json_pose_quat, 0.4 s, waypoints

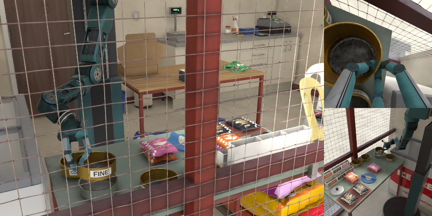R 522 -287 920, 63 -14 -76, -26 -97 -3, 0, tips 0 -11 151, 5 3 151, -6 3 152. Camera 1514 -489 1449, -84 44 -32, 47 88 -1
{"arm": {"position": [0.522, -0.287, 0.920], "rotation": [0.030, 0.930, -0.127, 0.342], "gripper": 0.000, "thumb": [0.000, -0.011, 0.151], "index": [0.005, 0.003, 0.151], "middle": [-0.006, 0.003, 0.152]}}

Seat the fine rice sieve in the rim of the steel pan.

{"arm": {"position": [0.522, -0.286, 0.895], "rotation": [0.001, 0.931, -0.137, 0.338], "gripper": 0.019, "thumb": [0.000, 0.008, 0.139], "index": [-0.019, -0.011, 0.131], "middle": [0.020, -0.012, 0.130]}}
